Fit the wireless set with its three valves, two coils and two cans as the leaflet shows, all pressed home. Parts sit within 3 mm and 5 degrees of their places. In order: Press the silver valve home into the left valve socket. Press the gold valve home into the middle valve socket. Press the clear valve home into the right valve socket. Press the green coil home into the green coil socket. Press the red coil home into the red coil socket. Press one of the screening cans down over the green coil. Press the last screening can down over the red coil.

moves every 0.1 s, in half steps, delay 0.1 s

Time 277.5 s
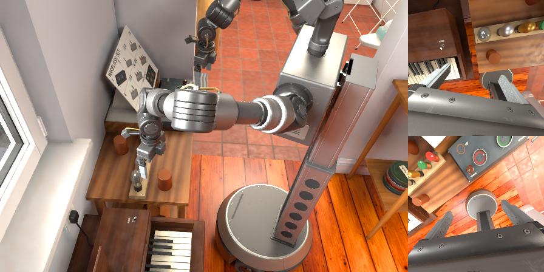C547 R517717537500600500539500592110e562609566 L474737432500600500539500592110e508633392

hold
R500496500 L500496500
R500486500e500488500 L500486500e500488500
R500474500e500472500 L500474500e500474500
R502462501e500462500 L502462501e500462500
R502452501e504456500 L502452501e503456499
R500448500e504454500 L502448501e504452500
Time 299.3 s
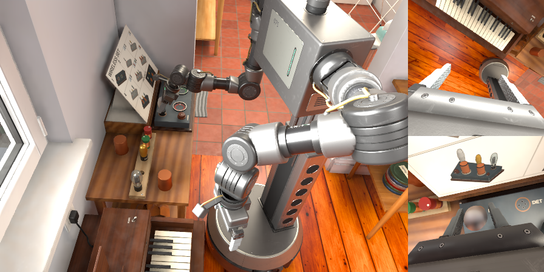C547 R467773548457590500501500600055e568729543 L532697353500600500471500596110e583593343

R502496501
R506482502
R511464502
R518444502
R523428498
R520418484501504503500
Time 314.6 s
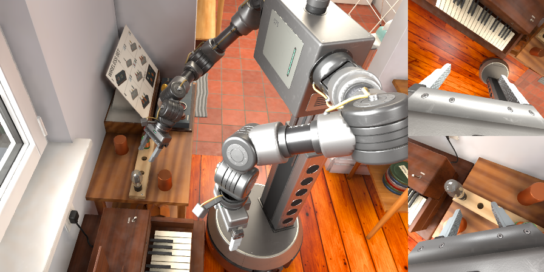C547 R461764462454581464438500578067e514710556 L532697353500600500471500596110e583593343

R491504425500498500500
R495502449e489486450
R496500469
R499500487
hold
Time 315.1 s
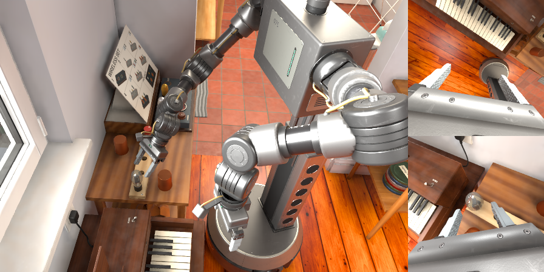C547 R460766447455581463437500577067e511707538 L532697353500600500471500596110e583593343

hold
hold
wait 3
R493512496500498500494
R486524489500492500500
R479538482500486500500
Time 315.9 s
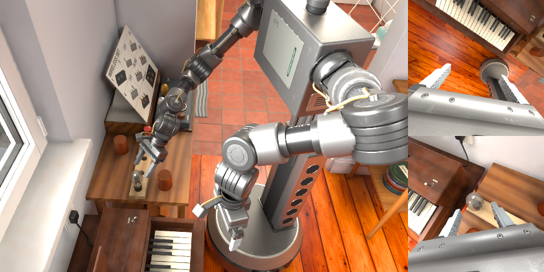C547 R459766447455581463436500577067e511707537 L532697353500600500471500596110e583593343

R476546475498482499500
R476544478498484499500
R481536481499490502500
R487524487
R492518490
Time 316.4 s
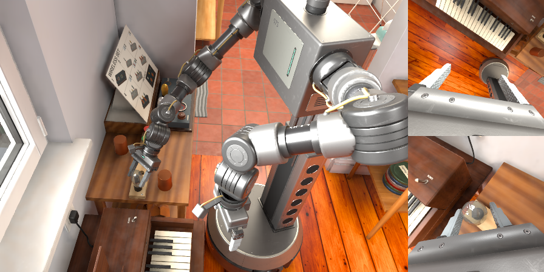C547 R453777441460581457427500569061e510703527 L531697353500600500471500596110e583593343

hold
R498502499
hold
hold
R500500500500500500478
hold
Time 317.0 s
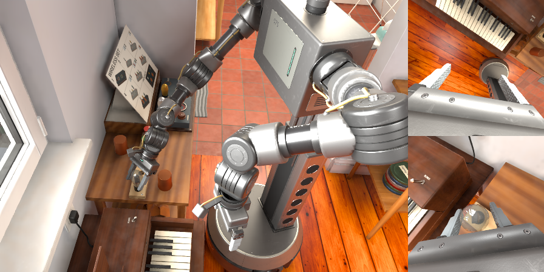C547 R452779440460581457427500568061e510702523 L532697353500600500471500596110e583593343

hold
hold
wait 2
R500490500500500500490
R500476500
R501460506
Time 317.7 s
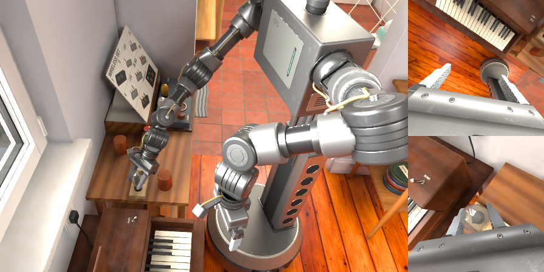C547 R452779440460581457427500568047e510702523 L532697353500600500471500596110e583593343

R501442513
R507438533
R514442564500504500500e490508586
R521456590498508499500
R525468602499510497500
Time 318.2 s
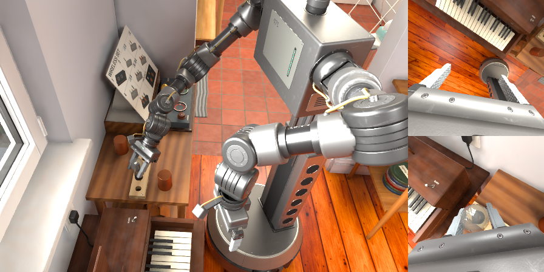C547 R454765447459581458428499569047e507703537 L532697352500600500471500596110e583593343

R529478607501512498500
R531484608500514500500
R531488608500514500500
R532492606500514500500e529504595
R533492607500514500500e531496596
